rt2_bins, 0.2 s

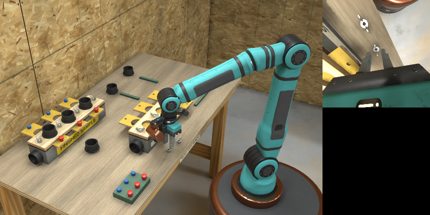R 431 293 50, -1 0 -100, -92 38 1, 29. Base. Camera -120 1549 1157, 35 -75 -56, -91 -42 -1

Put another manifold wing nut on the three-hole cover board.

0 128 128 121 129 128 130 189 128 128 128
